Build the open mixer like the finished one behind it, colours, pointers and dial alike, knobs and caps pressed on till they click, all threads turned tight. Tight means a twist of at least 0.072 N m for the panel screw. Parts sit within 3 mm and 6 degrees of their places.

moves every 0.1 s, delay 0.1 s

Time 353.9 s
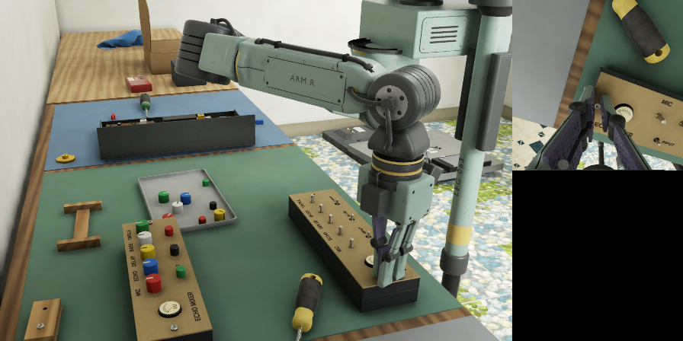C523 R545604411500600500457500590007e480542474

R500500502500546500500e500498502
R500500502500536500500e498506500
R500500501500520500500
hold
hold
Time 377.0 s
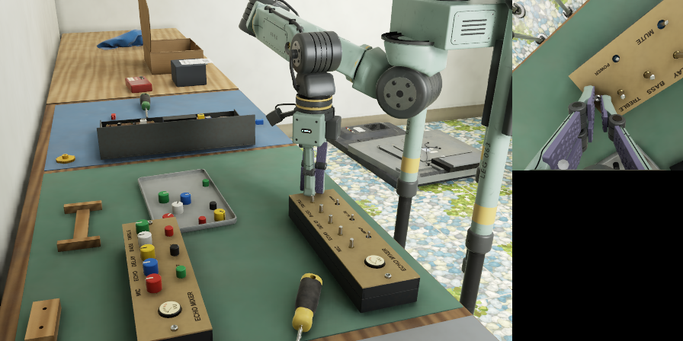C523 R526604479500600500446500416007e505540567

R503500503500559500500e501500502
R503500502500558500500e500501500
R503500502501558500500e501497500
R503500501500557499500e501499499
R504500500500559500500e497504498
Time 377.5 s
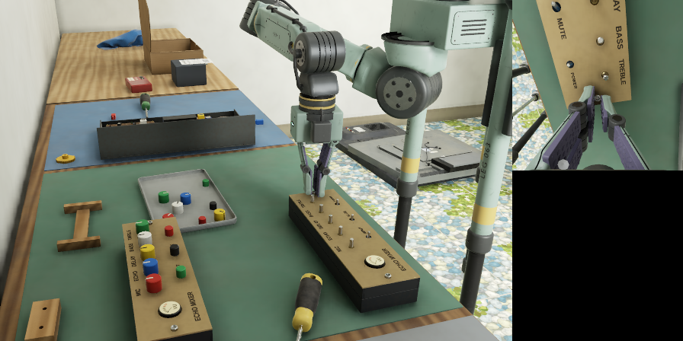C523 R527604480500600500400500509007e505540568

R503500499500558500500e498501497
R503500499500559499500e498502497
R503500498500559499500e499498497
R502500498500558499500e499499497
R502500498500559500500e496505496
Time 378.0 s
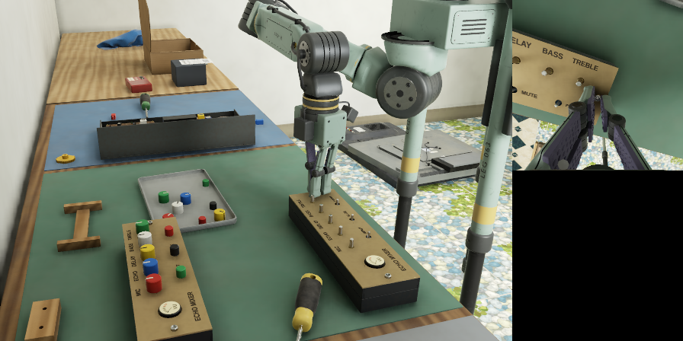C523 R528604479500600500461500592007e504540566

R501500497500558500500e498500496
R500500497500559499500e498501496
R500500497500557499500
R499500498500550500500
R500500499500538500500
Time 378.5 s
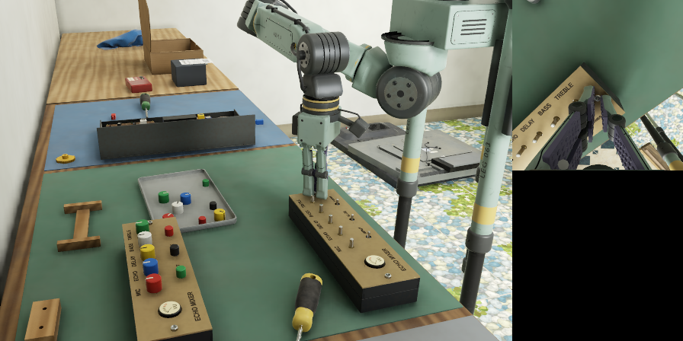C523 R528604477500600500559500581007e505537564

R500500499500522500500
hold
hold
hold
R501500500500499500510
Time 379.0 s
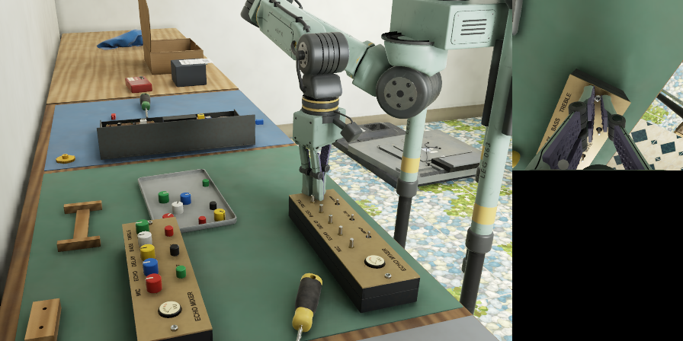C523 R528604477500600500573500568007e506534564

R501500500500499500505
hold
hold
R500500500500492500500
R500499501500478500500
